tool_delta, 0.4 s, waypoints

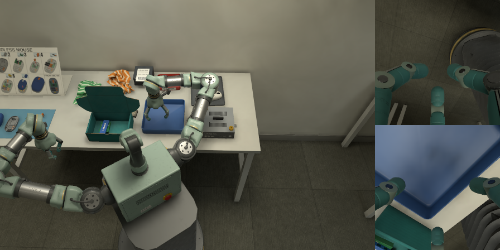R -183 1286 1048, 0 100 0, 16 0 -99, 88, tips 0 -52 146, 45 26 146, -45 26 147. L -662 1240 770, 0 100 0, 68 0 73, 28, tips 0 22 146, 19 -11 147, -19 -11 147. Base. Camera 1413, -1 80 60, 100 1 0

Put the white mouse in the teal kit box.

R655414499500500448508t500496500i504502500m496502500 L500500500500500500502t500501500i501499500m499500500 B500500500
